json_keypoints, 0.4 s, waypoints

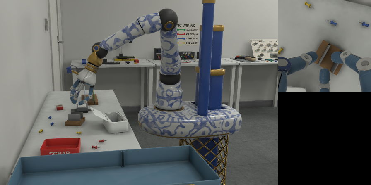R 539 92 112, 45 6 -89, -30 -93 -21, 27, tips 0 -22 147, 18 10 147, -18 10 146. Base. Camera 594 1425 451, -25 -94 -22, -97 25 1
{"arm": {"points": [485.1, 84.2, 219.2, 545.8, 113.4, 117.2, 531.8, 69.9, 107.1], "thumb": [0.0, -22.2, 147.0], "index": [18.3, 10.4, 146.5], "middle": [-18.3, 10.4, 146.5]}, "base": [0.0, 0.0, 0.000]}

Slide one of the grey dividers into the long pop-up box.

{"arm": {"points": [521.5, 92.5, 163.2, 562.4, 112.2, 49.5, 545.5, 66.8, 45.9], "thumb": [0.0, -22.5, 147.3], "index": [19.4, 10.9, 146.9], "middle": [-19.4, 10.9, 146.9]}, "base": [-0.2, 0.0, 0.000]}
